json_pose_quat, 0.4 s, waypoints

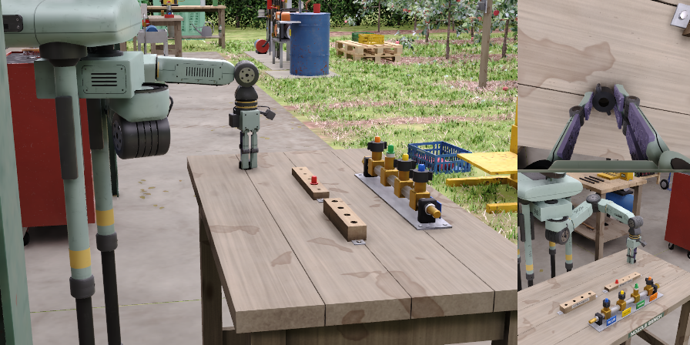R 463 391 25, 0 0 -100, 34 -94 0, 33. Base. Camera 473 -1619 518, 1 97 -26, 100 -1 -1
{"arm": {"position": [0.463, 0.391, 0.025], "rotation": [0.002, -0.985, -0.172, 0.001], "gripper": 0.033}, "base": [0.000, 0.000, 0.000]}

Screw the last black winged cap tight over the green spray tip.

{"arm": {"position": [0.481, 0.378, 0.053], "rotation": [0.002, -0.972, -0.235, 0.000], "gripper": 0.023}}
